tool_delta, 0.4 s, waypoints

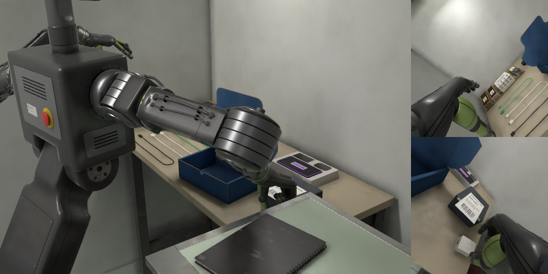R 166 616 976, 11 99 -7, 79 -5 61, 29, tips 15 16 124, 15 77 125, 6 43 74, -10 40 66, -21 39 60. L -336 356 1573, 31 92 25, -87 38 -31, 96, tips 15 12 123, 21 -106 124, 4 -106 125, -13 -107 122, -28 -104 102. Base. Camera 1495, -1 38 92, 100 3 0

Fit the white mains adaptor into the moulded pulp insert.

R505497550499500499501t500500500i500500500m500500500r500500499l500500500 L500500500 B500500500
